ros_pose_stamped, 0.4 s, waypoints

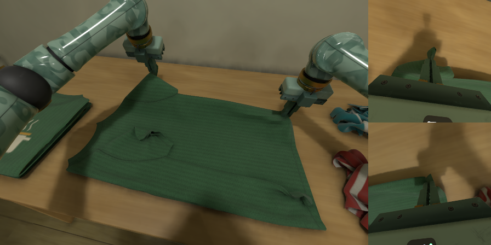R 639 -235 875, 11 0 -99, -1 -100 0, 4. L 695 237 948, 36 2 -93, 2 -100 -1, 3. Base. Head 12 48. Camera 200 16 1245, 66 14 -74, 21 -98 0
right_pose: {position: {x: 0.6386, y: -0.2355, z: 0.8752}, orientation: {x: -0.998, y: 0.006, z: -0.056, w: 0.001}}
right_gripper: {position: 0.0040}
left_pose: {position: {x: 0.6948, y: 0.2372, z: 0.9475}, orientation: {x: -0.983, y: -0.012, z: -0.185, w: 0.005}}
left_gripper: {position: 0.0033}
base: {forward: 0.0000, left: 0.0000, turn_left: 0.000}
head: {pan: 0.208, tilt: 0.836}

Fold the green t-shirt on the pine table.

right_pose: {position: {x: 0.6031, y: -0.2370, z: 0.8837}, orientation: {x: -0.992, y: 0.006, z: -0.124, w: 0.001}}
right_gripper: {position: 0.0000}
left_pose: {position: {x: 0.6163, y: 0.2365, z: 0.9696}, orientation: {x: -0.990, y: -0.004, z: -0.144, w: 0.003}}
left_gripper: {position: 0.0054}
base: {forward: -0.0001, left: 0.0000, turn_left: 0.000}
head: {pan: 0.211, tilt: 0.836}
